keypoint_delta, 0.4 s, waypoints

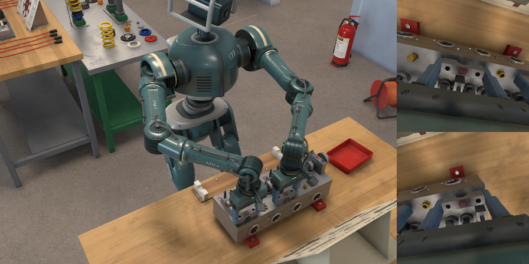R 138 1035 820, 0 100 1, -86 1 -51, 75. L 276 1036 900, 0 100 1, -86 0 -50, 75. Base. Camera 1162, -1 64 77, 100 2 0

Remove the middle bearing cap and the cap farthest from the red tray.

R500504501491501493507500504 L500503501509500504492500494 B500500500
